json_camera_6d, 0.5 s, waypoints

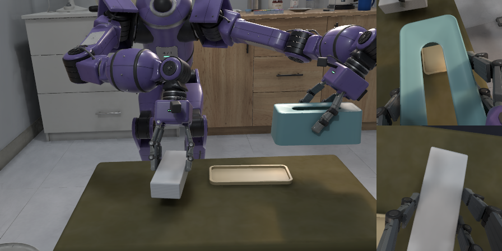R -42 101 991, -3 100 -9, -99 -2 14, 72. L 338 -13 1038, -56 77 29, 3 -34 94, 99. Camera 512, -4 -94 -34
{"right": {"position": [-0.042, 0.101, 0.991], "rotation": [-0.137, -0.093, -0.986, -0.990, -0.018, 0.139], "gripper": 0.072}, "left": {"position": [0.338, -0.013, 1.038], "rotation": [-0.827, -0.536, -0.171, 0.026, -0.340, 0.940], "gripper": 0.099}}

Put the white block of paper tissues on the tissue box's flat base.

{"right": {"position": [0.029, 0.090, 1.014], "rotation": [0.359, -0.131, -0.924, -0.910, 0.168, -0.378], "gripper": 0.063}, "left": {"position": [0.338, -0.013, 1.038], "rotation": [-0.827, -0.535, -0.171, 0.026, -0.339, 0.940], "gripper": 0.082}}
